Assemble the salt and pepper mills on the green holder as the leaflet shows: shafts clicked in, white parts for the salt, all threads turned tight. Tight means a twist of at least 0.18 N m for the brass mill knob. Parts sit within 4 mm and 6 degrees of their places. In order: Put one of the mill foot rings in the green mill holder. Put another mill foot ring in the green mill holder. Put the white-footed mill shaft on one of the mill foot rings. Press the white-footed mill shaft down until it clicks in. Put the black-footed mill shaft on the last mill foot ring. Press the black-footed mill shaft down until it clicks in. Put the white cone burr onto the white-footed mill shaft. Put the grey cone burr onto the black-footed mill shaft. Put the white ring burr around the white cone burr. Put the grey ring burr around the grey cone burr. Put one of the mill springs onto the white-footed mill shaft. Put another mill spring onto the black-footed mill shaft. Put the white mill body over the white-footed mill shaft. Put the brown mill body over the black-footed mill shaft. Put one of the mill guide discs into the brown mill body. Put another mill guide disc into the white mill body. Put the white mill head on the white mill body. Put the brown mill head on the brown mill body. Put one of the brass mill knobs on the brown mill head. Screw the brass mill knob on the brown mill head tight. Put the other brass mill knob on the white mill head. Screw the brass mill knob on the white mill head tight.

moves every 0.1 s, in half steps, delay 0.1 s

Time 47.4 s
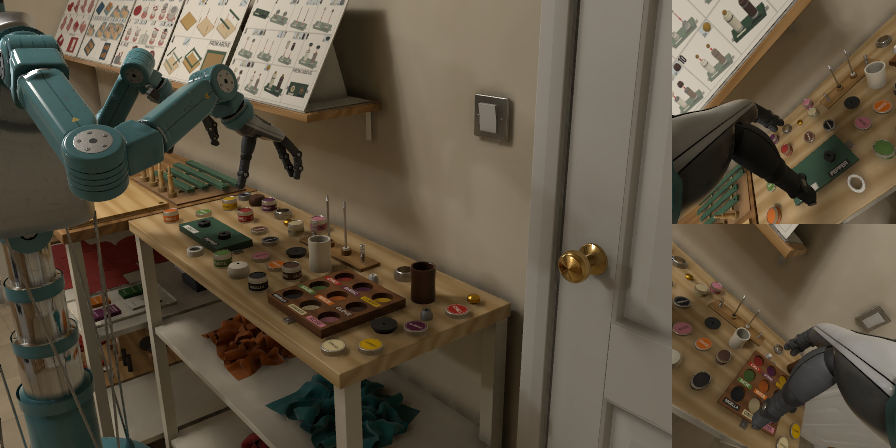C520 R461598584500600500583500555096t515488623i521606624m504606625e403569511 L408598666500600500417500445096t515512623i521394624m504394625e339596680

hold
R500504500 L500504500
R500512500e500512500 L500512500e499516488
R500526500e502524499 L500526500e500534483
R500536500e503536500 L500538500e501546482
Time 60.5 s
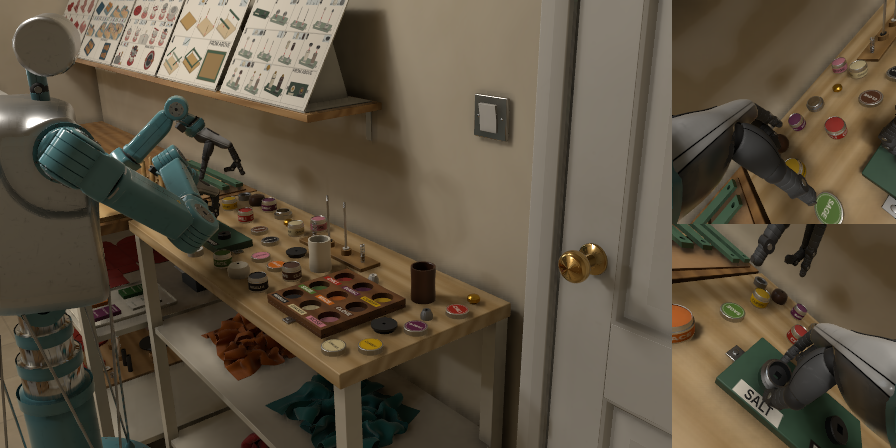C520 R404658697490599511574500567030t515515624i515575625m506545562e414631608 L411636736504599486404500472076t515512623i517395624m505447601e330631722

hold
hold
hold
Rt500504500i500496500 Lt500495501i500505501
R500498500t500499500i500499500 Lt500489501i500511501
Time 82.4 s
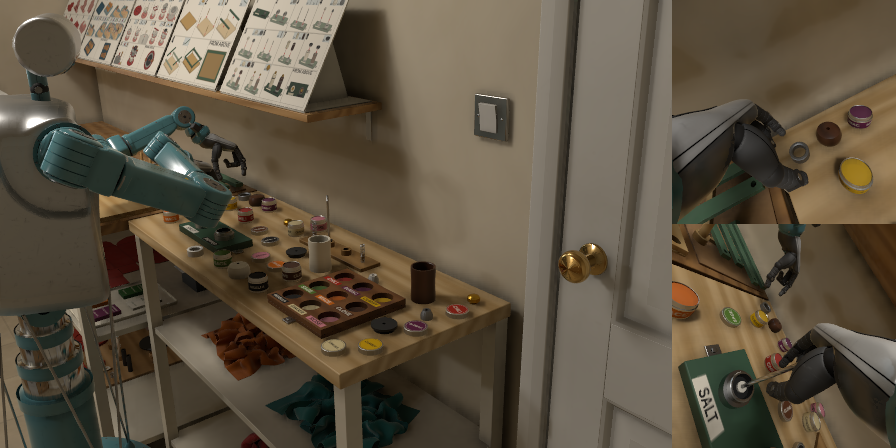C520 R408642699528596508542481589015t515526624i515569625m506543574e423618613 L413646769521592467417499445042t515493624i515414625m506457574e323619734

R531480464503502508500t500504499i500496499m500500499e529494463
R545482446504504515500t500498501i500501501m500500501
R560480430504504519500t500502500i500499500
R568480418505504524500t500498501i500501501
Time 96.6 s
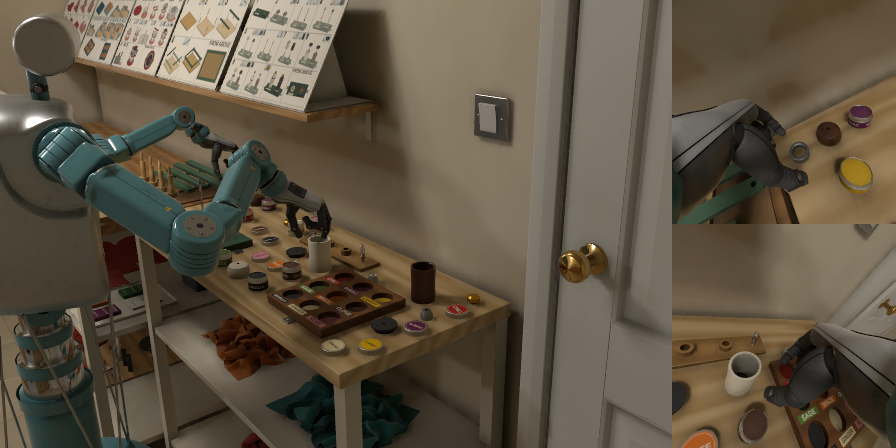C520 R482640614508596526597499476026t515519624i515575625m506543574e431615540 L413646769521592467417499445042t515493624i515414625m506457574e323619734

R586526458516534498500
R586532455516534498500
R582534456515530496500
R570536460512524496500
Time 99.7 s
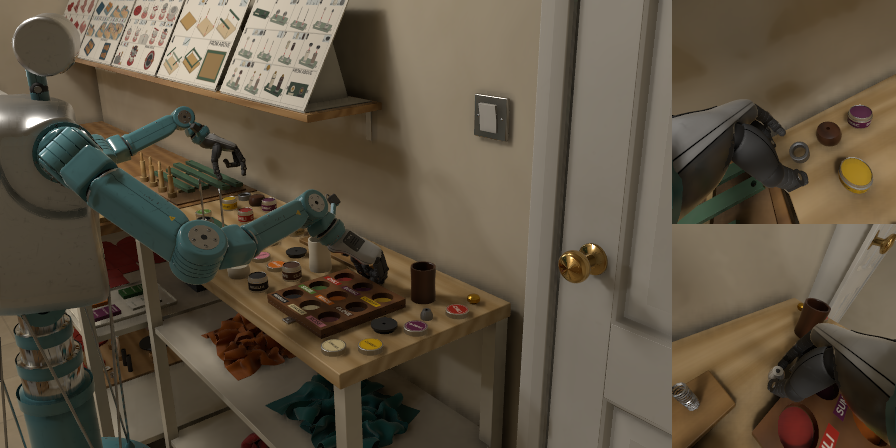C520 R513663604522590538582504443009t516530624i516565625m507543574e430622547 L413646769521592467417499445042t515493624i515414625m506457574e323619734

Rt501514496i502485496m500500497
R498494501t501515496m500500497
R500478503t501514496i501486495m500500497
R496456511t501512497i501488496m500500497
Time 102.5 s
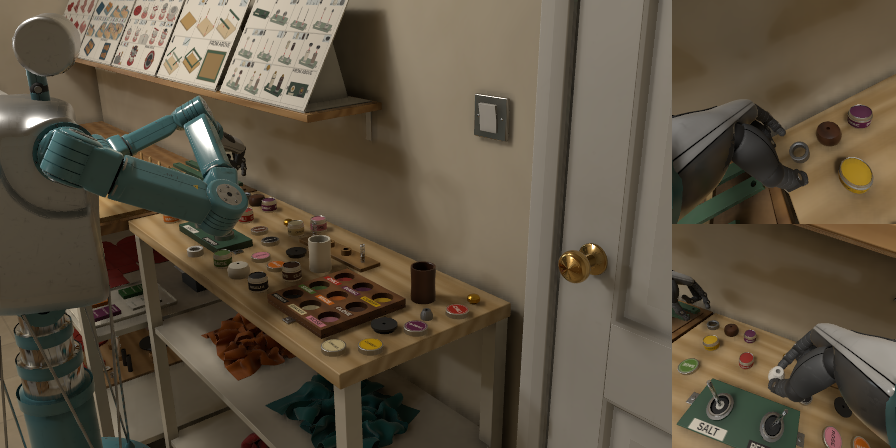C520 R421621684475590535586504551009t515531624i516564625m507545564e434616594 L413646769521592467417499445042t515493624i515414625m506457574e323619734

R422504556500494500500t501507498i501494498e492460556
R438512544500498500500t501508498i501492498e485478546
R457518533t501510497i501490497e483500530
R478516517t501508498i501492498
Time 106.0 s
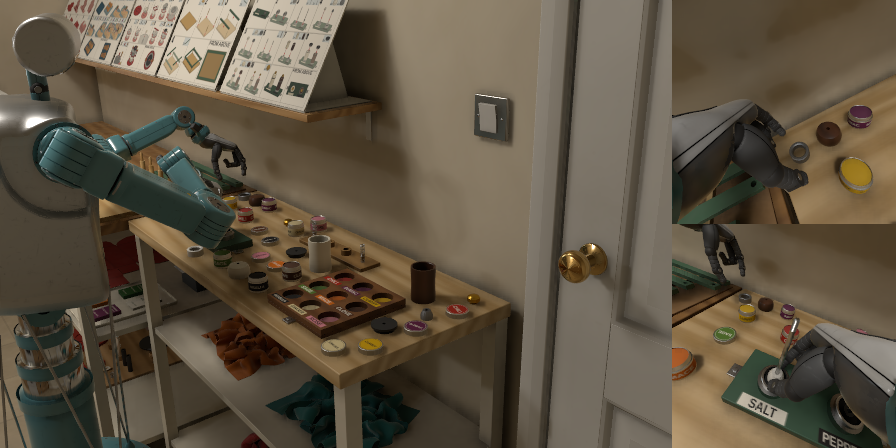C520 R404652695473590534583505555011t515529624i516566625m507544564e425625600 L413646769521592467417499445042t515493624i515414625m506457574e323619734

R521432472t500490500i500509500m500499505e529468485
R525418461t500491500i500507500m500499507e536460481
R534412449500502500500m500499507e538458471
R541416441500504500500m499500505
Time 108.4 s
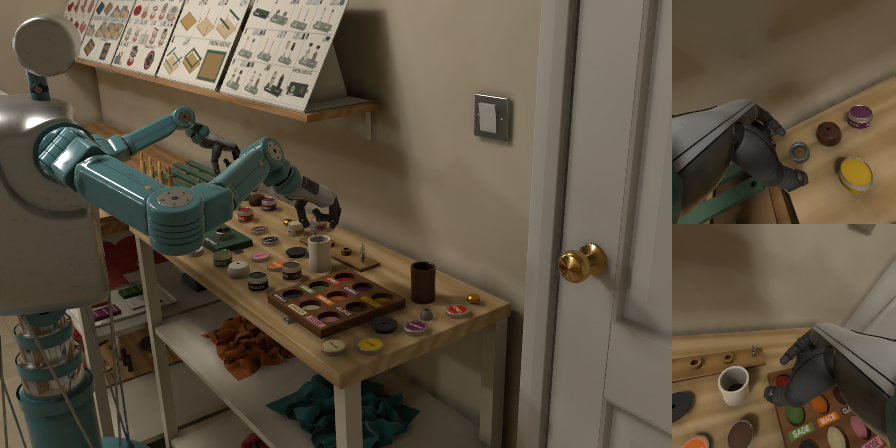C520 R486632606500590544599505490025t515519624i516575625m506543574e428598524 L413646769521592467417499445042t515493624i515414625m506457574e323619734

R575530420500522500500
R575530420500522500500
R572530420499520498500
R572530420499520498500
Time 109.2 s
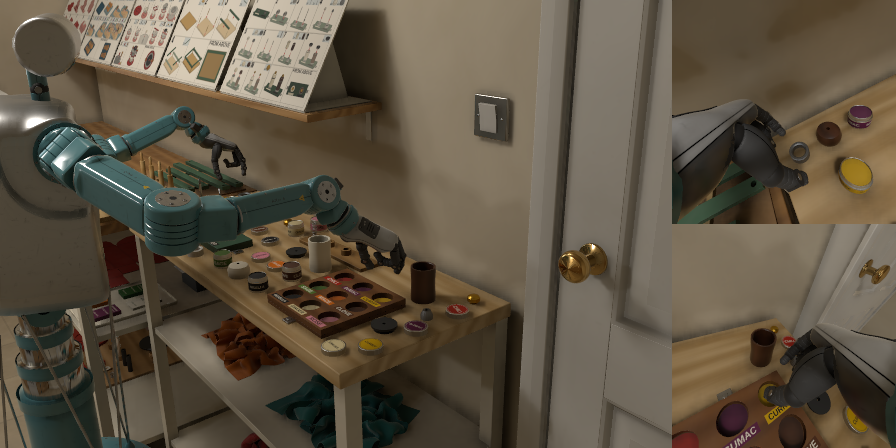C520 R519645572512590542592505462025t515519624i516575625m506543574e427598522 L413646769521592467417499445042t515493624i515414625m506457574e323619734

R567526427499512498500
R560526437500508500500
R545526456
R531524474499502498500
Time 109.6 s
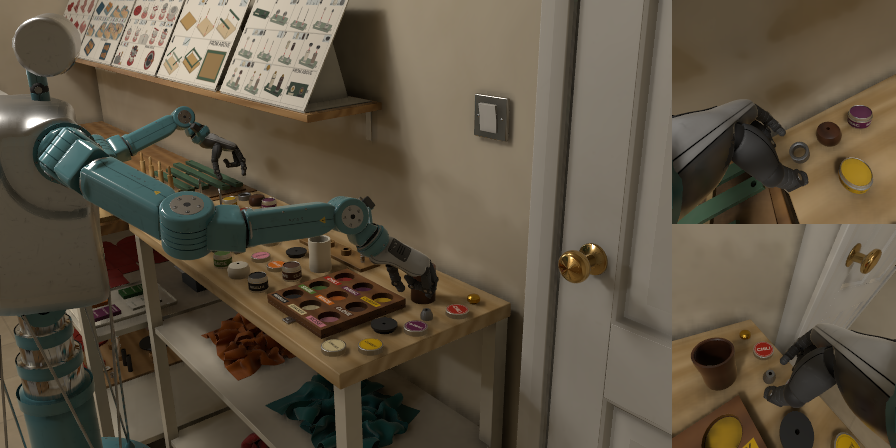C520 R532651557515590541590506456025t515519624i516575625m506543574e431603530 L413646769521592467417499445042t515493624i515414625m506457574e323619734

R517514490
hold
hold
hold
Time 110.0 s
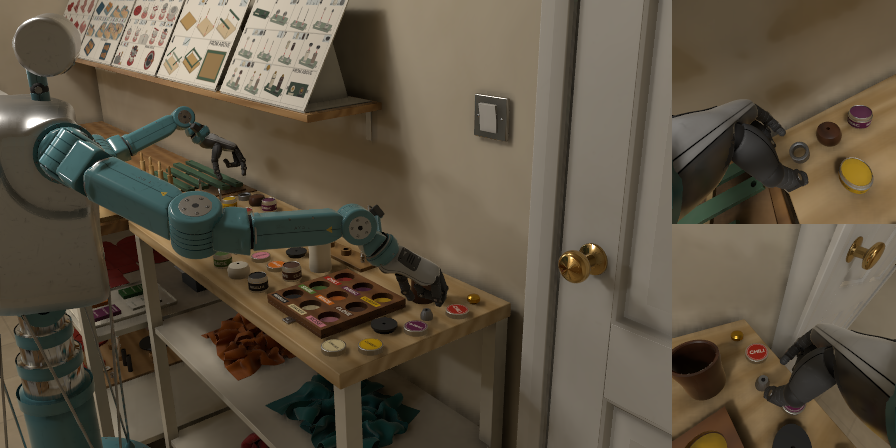C520 R535653555516590541589505455025t515519624i516575625m506543574e434604535 L413646769521592467417499445042t515493624i515414625m506457574e323619734

R502516506t500505500i500496500
R505530514
R506538518i500496500
R508536517
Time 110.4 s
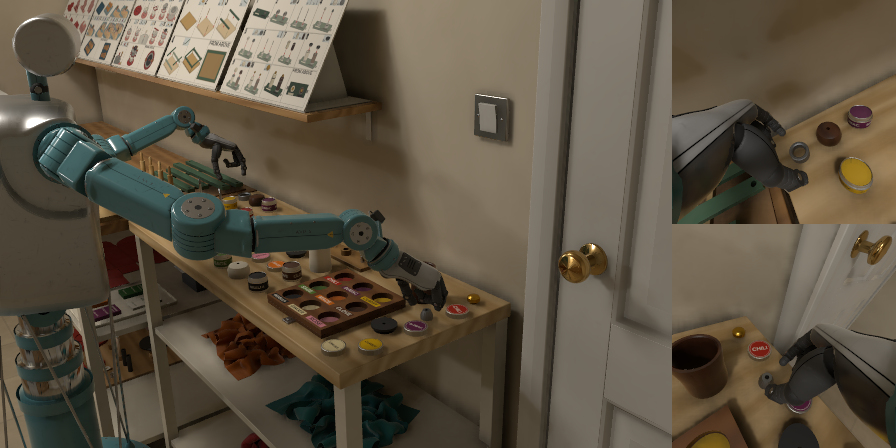C520 R536657557516590541589505455020t515523624i516572625m506543574e434606537 L413646769521592467417499445042t515493624i515414625m506457574e323619734

R505532514t500507499i500493499m500500498
R504522509t500501500i500499500m500501500
R502512506t500506499i500494499m500500499
Rt499497500i499502500m500500501
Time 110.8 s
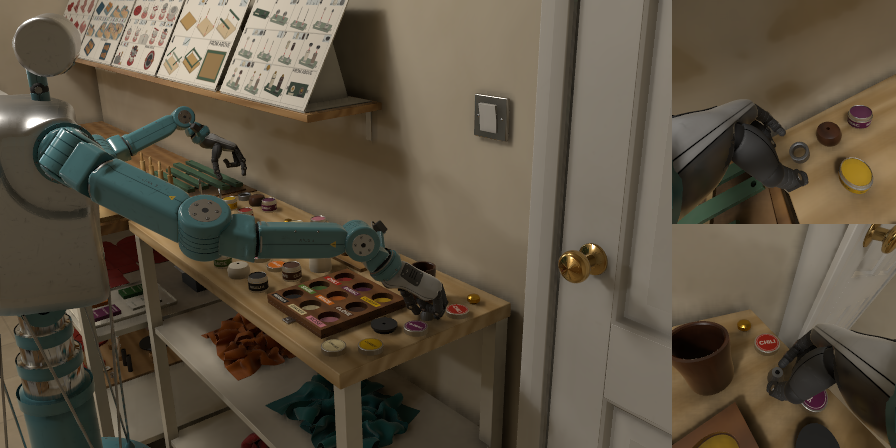C520 R537663559516590541589505455014t515526624i516568625m506543573e436608542 L413646769521592467417499445042t515493624i515414625m506457574e323619734

Rt500497500
Ri499503501
Ri499503501
Rt500504501i500498501
R502504499t500504500i500496500
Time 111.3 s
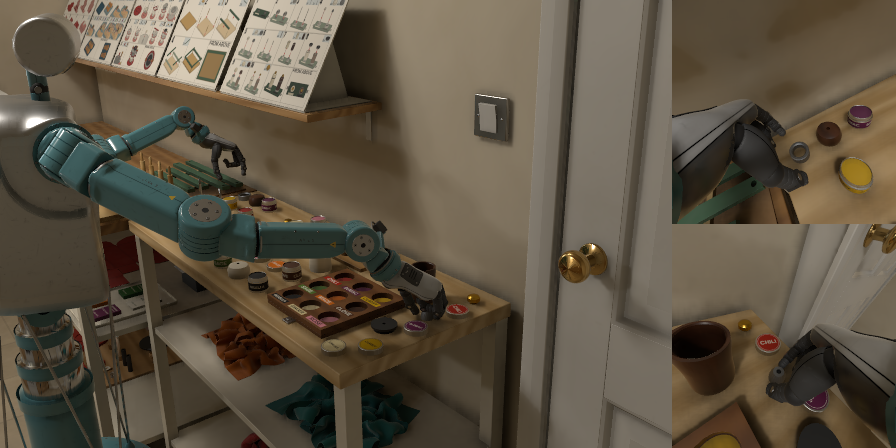C520 R537663560516590541589504455017t515524624i515568625m506543574e436608542 L413646769521592467417499445042t515493624i515414625m506457574e323619734

Rt500505500i500495500
Rt500505500i500495500
Ri500495500
Rt499500500i500498500
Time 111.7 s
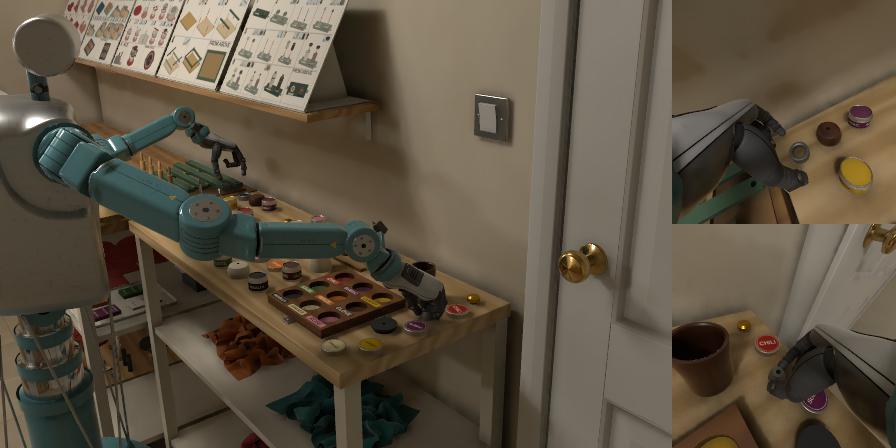C520 R537663559516590541589504455011t515529624i516565626m506543574e436608542 L413646769521592467417499445042t515493624i515414625m506457574e323619734

R498506501t500505498i500493498
Rt501511497i502487496m500500497
Rt501516495i502484494
Ri502485495m500500497
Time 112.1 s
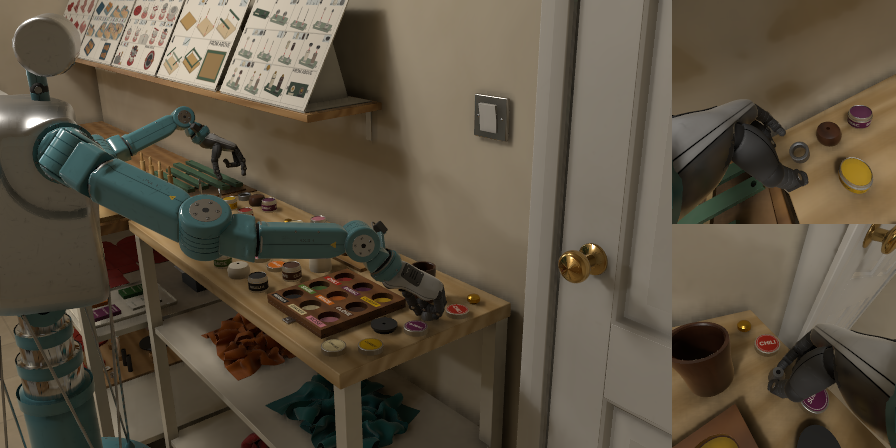C520 R537663559516590540589504455008t515530624i516563626m506543573e436608542 L413646769521592467417499445042t515493624i515414625m506457574e323619734

R498496501i502485495m500500497
R498480501m500500497
R492456503t502513496i502487496m500500497
R484436509t502508498i501492498m500500497
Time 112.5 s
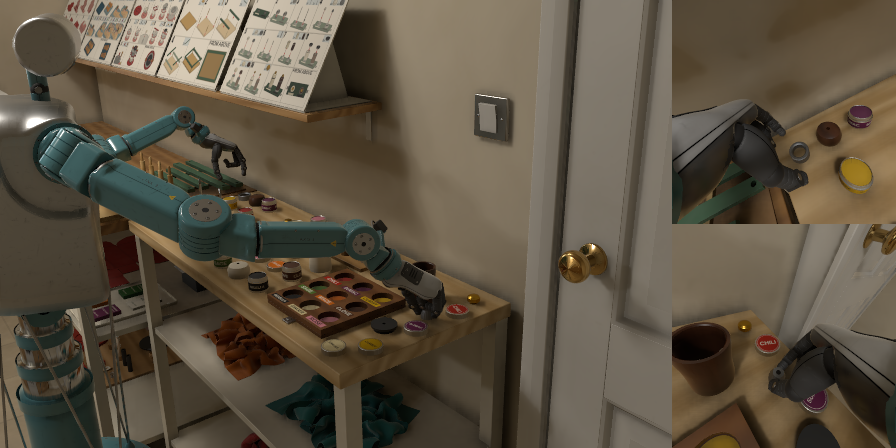C520 R537662560516590540589505455008t514530624i515562625m506543569e436608541 L413646769521592467417499445042t515493624i515414625m506457574e323619734

R470428520500496500500t502506499i501493499m500500497
R451430535500490500500m500500497e474464439
R436440551500486500500t501508498i501492498
R426452561501482502500t501510497i501491497m500501498
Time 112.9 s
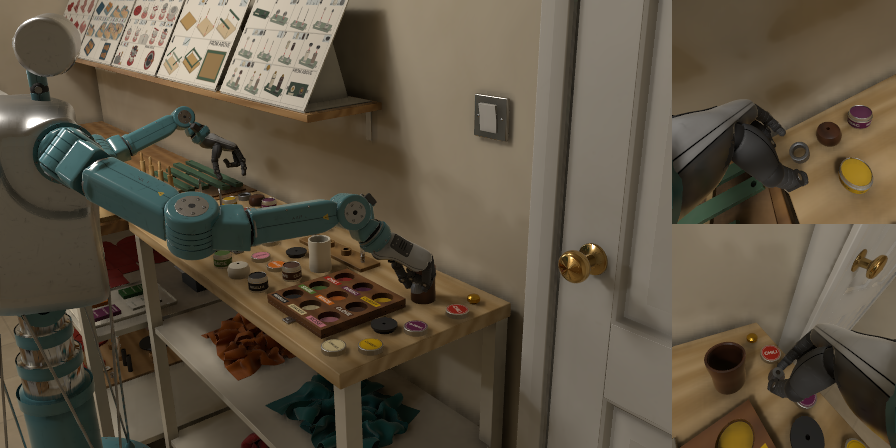C520 R531648564515590541591504458009t515529624i515563626m506544565e432602531 L413646769521592467417499445042t515493624i515414625m506457574e323619734

R425462570501478502500t501512497i502489497
R425468574501474502500t501513496i502488496
R425472577501472502500t501514496i502486496m500501499
R424476578501472502500t502516495i502485494
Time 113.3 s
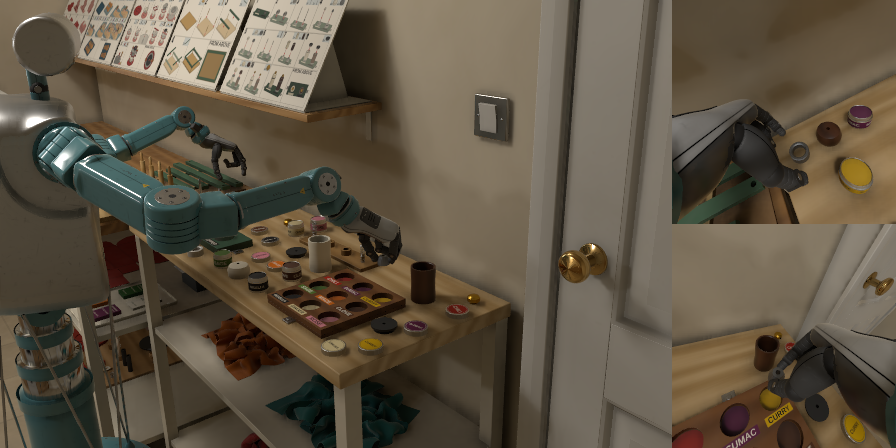C520 R515639578509590542596504471009t515530624i516562626m506544564e427597522 L413646769521592467417499445042t515493624i515414625m506457574e323619734

R425480580501472502500i502485495
R426482578501470502500
R428482580501470502500
R428480580501470502500
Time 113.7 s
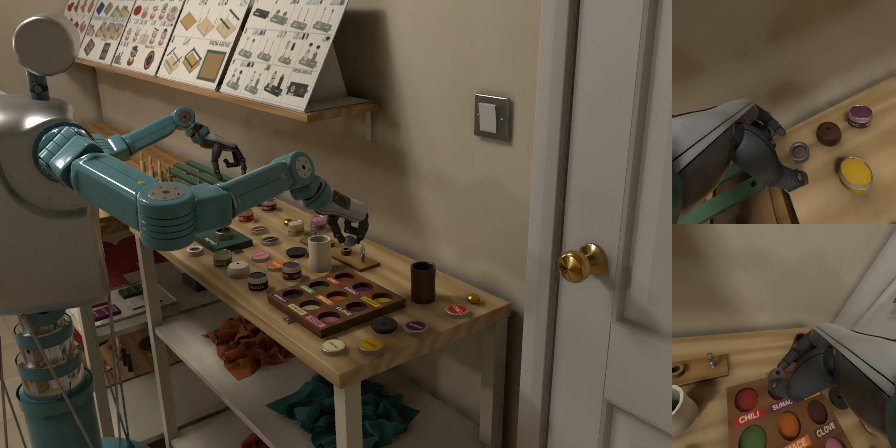C520 R499634594500590543600504492008t515530624i515562625m506545563e425595520 L413646769521592467417499445042t515493624i515414625m506457574e323619734

R426482581501468502500t502513496i502487496e512508516
R427484583500468500500t502511497i502489497e516510521
R429484581500470500500t501510497i501490497
R428484580501470502500t501507498i501493498
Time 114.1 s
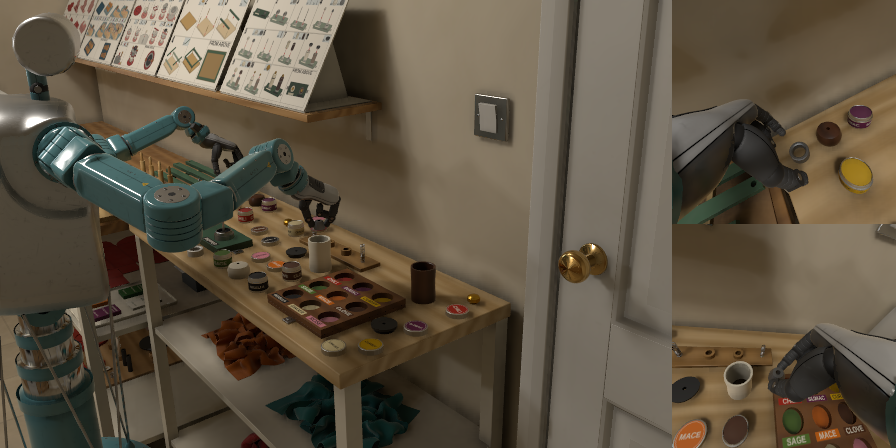C520 R483631611490590542599504514009t515530624i515562625m506545563e428597523 L413646769521592467417499445042t515493624i515414625m506457574e323619734

R428484580501470502500t501508498i501492498
R428484580500472500500t501507498i501493498
R426484581500474500500t501508498
R426484581501474502500t501507498
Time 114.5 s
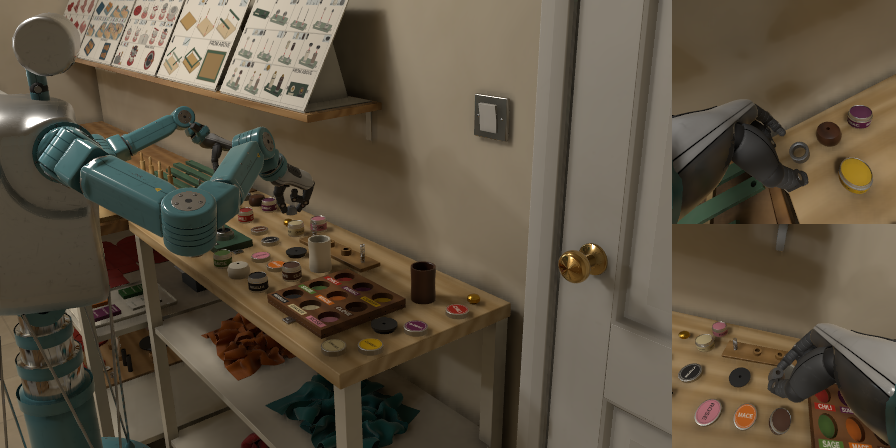C520 R467627628481590539594505534009t515530624i515563626m506545563e433602532 L413646769521592467417499445042t515493624i515414625m506457574e323619734

R425484580501476502500t501509498i501492498
R424484578500478500500t501507498i501493498
R424484578500482500500
R424486578501488502500
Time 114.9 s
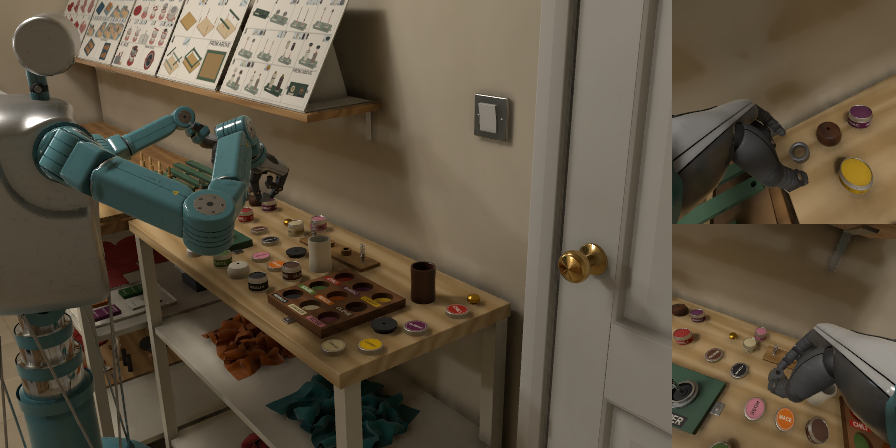C520 R450624644475590535586505550009t515530624i515563625m506545563e438607547 L413646769521592467417499445042t515493624i515414625m506457574e323619734

R421488578501494502500t501509498i501492498e516508591
R420488576t501511497i501490497
R425492570t501509498i501492498
R431498562t501510498i501490497
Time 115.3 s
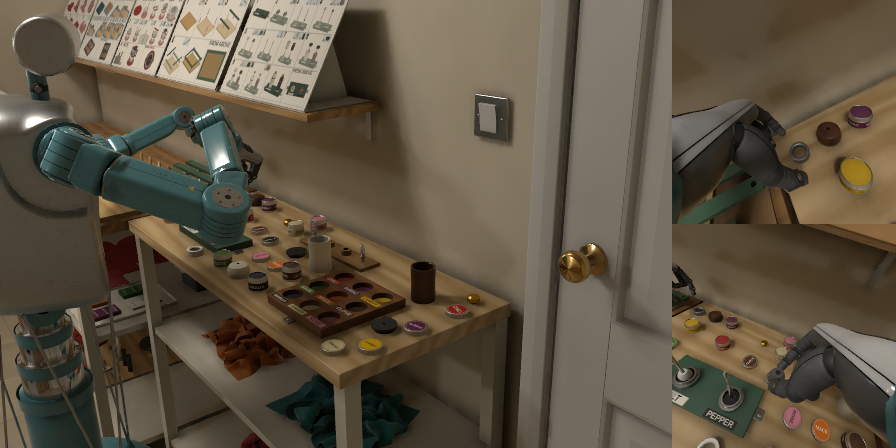C520 R434621661472590534583505555009t515530624i515563625m506545563e441609566 L413646769521592467417499445042t515493624i515414625m506457574e323619734

R445506547t502512497i502489496
R461514532t501510497i501490497
R480516517t501507498i501494498
R492508506
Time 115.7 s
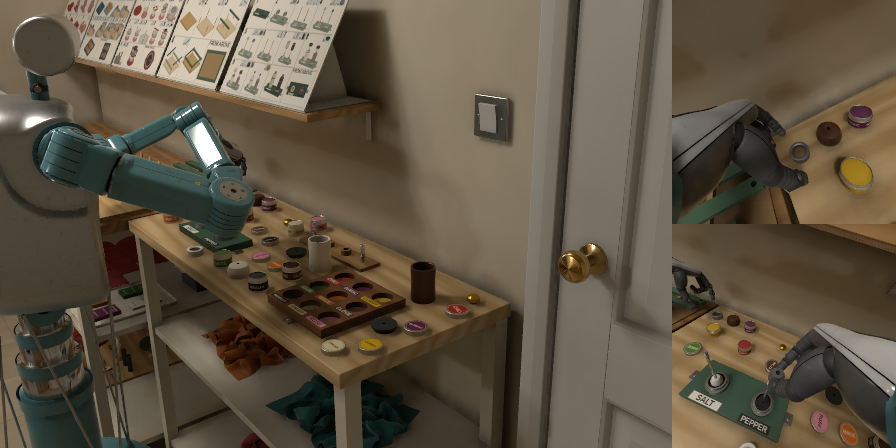C520 R422622671472590534583505555009t515530624i515562625m506545563e440612580 L413646769521592467417499445042t515493624i515414625m506457574e323619734

R498500501502498499500
Rm500500501
R500500500500500500500
hold
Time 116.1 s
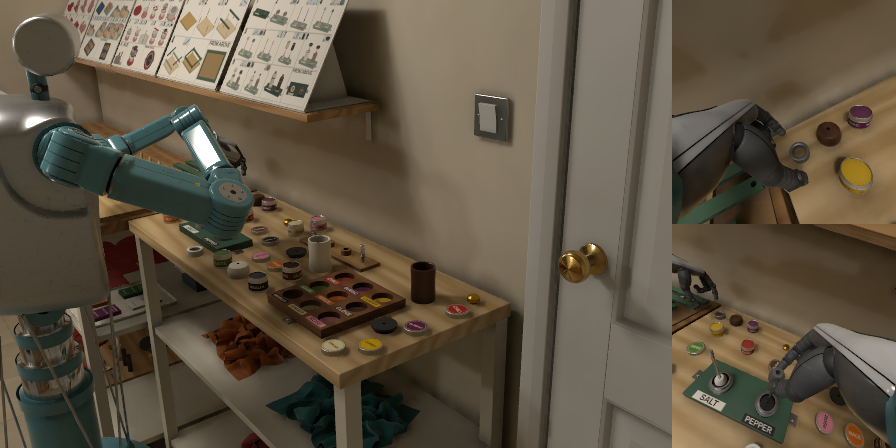C520 R421623672472590534583505555009t515530624i515563625m506545563e439612581 L413646769521592467417499445042t515493624i515414625m506457574e323619734

R502502499
R502506499
R504512499
R503518500
R502524499
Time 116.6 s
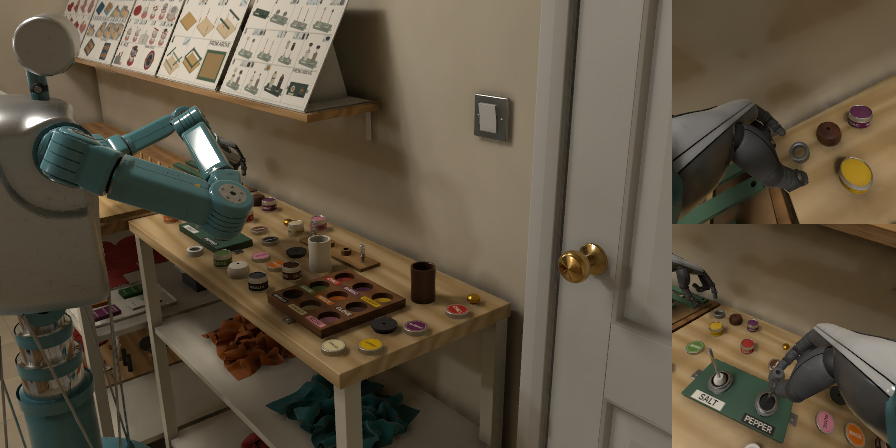C520 R421625672472590534583505555009t515530624i515563625m506545564e439613580 L413646769521592467417499445042t515493624i515414625m506457574e323619734

R499536498
R500550500
R500566500e489526478
R500578500
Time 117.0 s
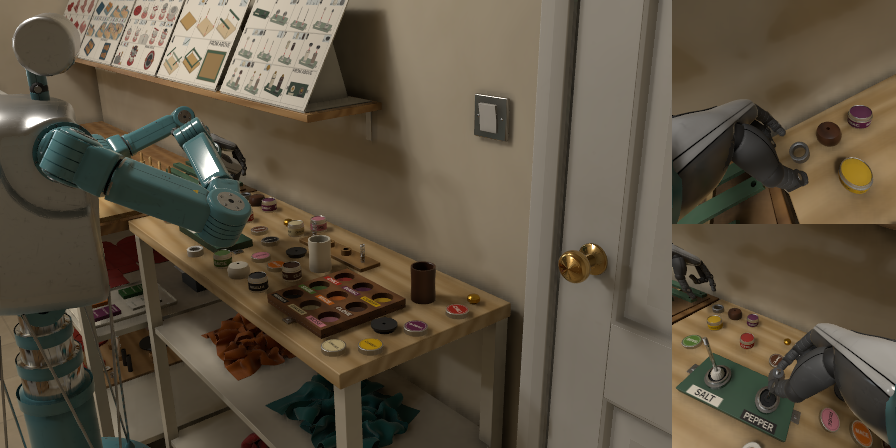C520 R421632672472590534583505555009t515530624i515563625m506545564e437617578 L413646769521592467417499445042t515493624i515414625m506457574e323619734

R500578500
R500572500
R500554500
R500538500
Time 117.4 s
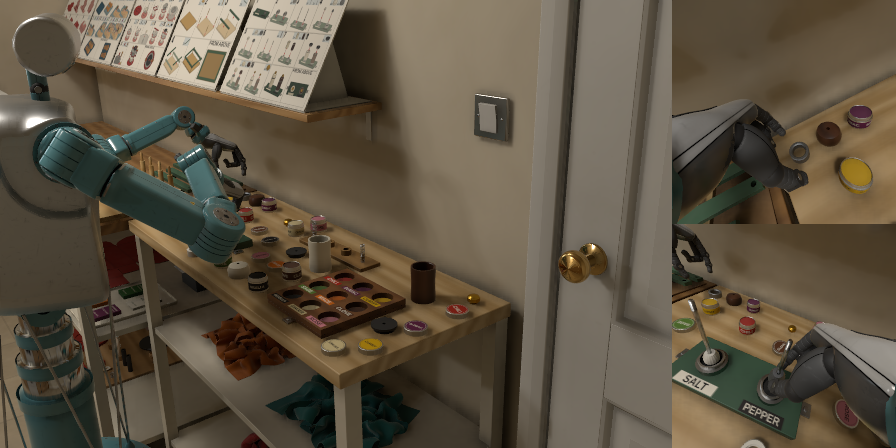C520 R421648672472590534583505555009t515530624i515563625m506545564e434624573 L413646769521592467417499445042t515493624i515414625m506457574e323619734

R500520500
hold
hold
R500498500t501506499i501495499
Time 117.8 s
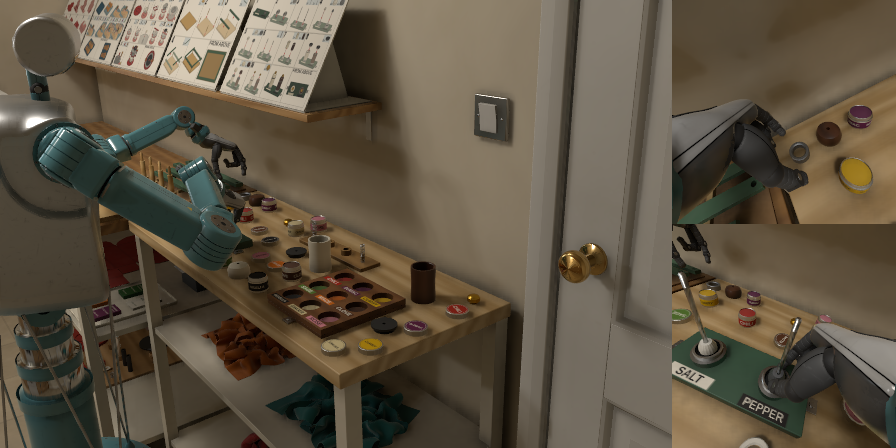C520 R421653672472590534583505555009t515530624i515563625m506545564e432626572 L413646769521592467417499445042t515493624i515414625m506457574e323619734

Rt500502500i500498500
R500498500t500499500i500501500
R502496499t500499500i500501500
R504484495t500498500i500502500
R509474488500498500500t500497500i500503500
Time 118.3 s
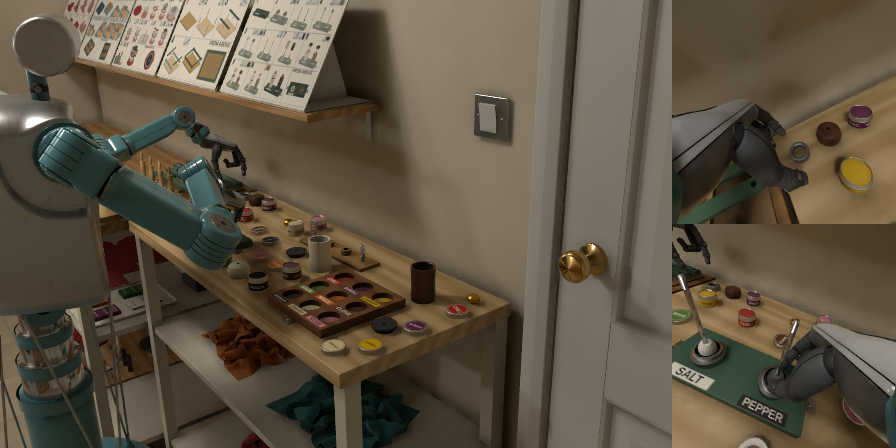C520 R421652671472590534583505555011t515528624i516564625m506545564e432626572 L413646769521592467417499445042t515493624i515414625m506457574e323619734

R510476483499492498500t500492500i500509500m500501503
R510484477499484498500t500487500i500514500m500499506
R508488471499476498500t500484500i499517500m500500506
R506490465499470498500i500512500m500499505e515468451
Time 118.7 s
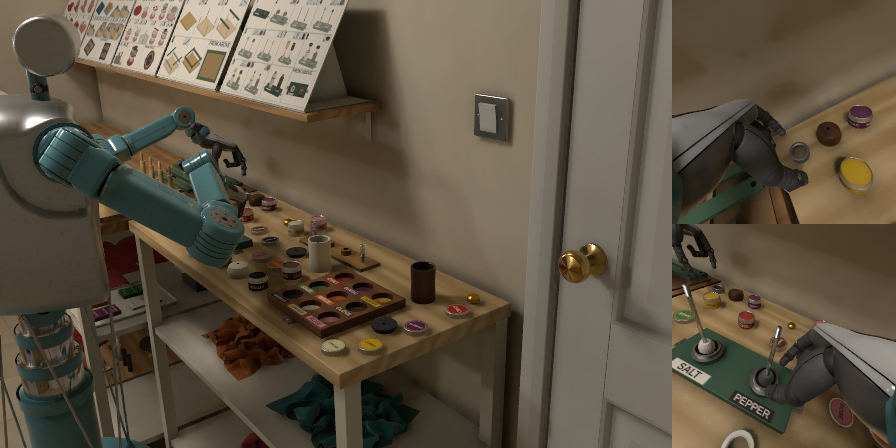C520 R423648667470590531578504562027t515519624i515576626m506545568e434622568 L413646769521592467417499445042t515493624i515414625m506457574e323619734

R501490464500466497500t500493500m500499505e514466452
R497492467502464499500i500502500
R491494469500462500500
R488494471499462498500
